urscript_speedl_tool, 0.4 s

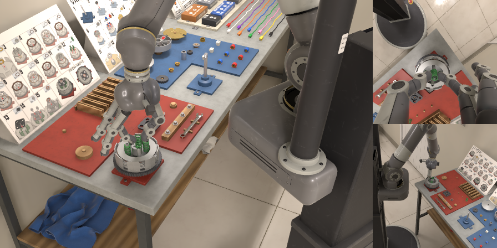R -121 721 876, -5 100 -4, -93 -6 -36, 10, tips 0 -19 175, 30 95 176, 0 15 177, -30 104 173. Base. Camera 862, 0 61 79, 100 -1 0

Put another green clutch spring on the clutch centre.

speedl(in_tool([-0.001, 0.000, 0.023, 0.00, 0.00, 0.00]), a=5)
rq_move(255)
set_thumb([0.000, 0.000, 0.000])
set_index([0.000, 0.000, 0.000])
set_middle([0.000, 0.000, 0.000])
set_ring([0.000, 0.000, 0.000])
set_base([0.000, 0.000, 0.000])
